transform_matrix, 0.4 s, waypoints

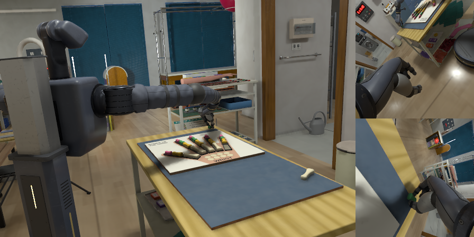R 732 -424 33, 30 -23 -93, 60 80 0, 5, tips 15 32 124, 16 59 125, 7 43 72, -10 40 64, -21 39 58. L 520 409 162, 0 0 -100, -24 97 0, 20, tips 15 -23 125, 15 -71 126, 7 -44 74, -10 -41 66, -21 -39 60. Base. Camera -843 -725 463, 93 29 -23, 28 -96 -8
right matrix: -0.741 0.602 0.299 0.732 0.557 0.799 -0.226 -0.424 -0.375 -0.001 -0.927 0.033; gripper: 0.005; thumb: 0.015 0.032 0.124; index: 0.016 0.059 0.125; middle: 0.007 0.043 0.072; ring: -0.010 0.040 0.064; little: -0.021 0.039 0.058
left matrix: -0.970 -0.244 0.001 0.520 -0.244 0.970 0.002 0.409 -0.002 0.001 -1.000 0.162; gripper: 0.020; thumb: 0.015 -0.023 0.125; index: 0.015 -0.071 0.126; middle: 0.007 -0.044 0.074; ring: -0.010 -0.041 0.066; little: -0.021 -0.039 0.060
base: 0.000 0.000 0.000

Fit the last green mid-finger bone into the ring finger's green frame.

right matrix: -0.849 0.408 0.336 0.686 0.378 0.913 -0.153 -0.431 -0.369 -0.003 -0.929 0.070; gripper: 0.000; thumb: 0.017 0.042 0.122; index: 0.017 0.049 0.122; middle: 0.007 0.043 0.067; ring: -0.010 0.040 0.060; little: -0.021 0.040 0.055
left matrix: -0.970 -0.244 0.002 0.520 -0.244 0.970 0.002 0.409 -0.002 0.001 -1.000 0.162; thumb: 0.015 -0.022 0.125; index: 0.014 -0.072 0.126; middle: 0.007 -0.043 0.073; ring: -0.010 -0.040 0.065
base: 0.000 0.000 -0.001
